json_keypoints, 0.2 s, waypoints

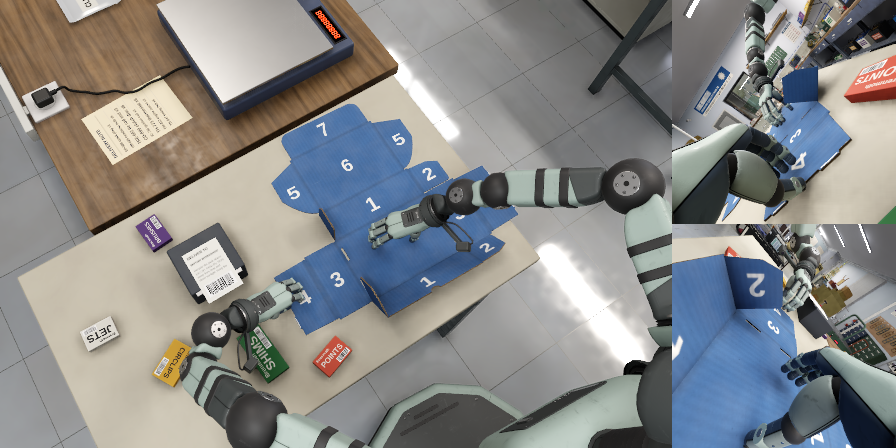R 535 4 20, 5 14 -99, 28 95 15, 73, tips 12 -4 104, 18 82 105, 3 82 105, -10 82 102. L 511 253 18, 7 -43 -90, -14 89 -43, 15, tips 12 -25 105, 17 -53 105, 3 -54 105, -10 -54 102. Base. Camera 211 340 1210, 32 -19 -93, -45 -89 3
{"right": {"points": [528.3, -13.3, 138.9, 521.7, -40.1, 13.1, 547.9, 48.3, 27.5], "thumb": [12.2, -4.0, 104.2], "index": [17.7, 81.8, 105.5], "middle": [3.4, 81.9, 105.2], "ring": [-10.4, 82.0, 102.2]}, "left": {"points": [503.3, 304.0, 126.8, 509.0, 268.7, 10.9, 513.9, 237.3, 26.1], "thumb": [12.1, -25.5, 104.6], "index": [17.5, -53.0, 105.1], "middle": [2.9, -53.6, 105.1], "ring": [-10.4, -53.5, 102.4]}, "base": [0.0, 0.0, 0.000]}

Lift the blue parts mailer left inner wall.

{"right": {"points": [527.2, -18.4, 117.8, 523.1, -33.4, -7.5, 544.7, 40.3, 7.5], "thumb": [10.4, 13.7, 106.1], "index": [17.6, 82.3, 105.6], "middle": [3.4, 82.2, 104.7], "ring": [-10.5, 81.6, 102.2]}, "left": {"points": [505.8, 299.1, 124.6, 510.6, 264.6, 8.3, 515.9, 231.6, 24.2], "thumb": [11.9, -24.4, 105.1], "index": [16.9, -52.5, 105.4], "middle": [2.9, -53.7, 105.1], "ring": [-10.9, -54.1, 102.2]}, "base": [0.1, 0.2, 0.000]}
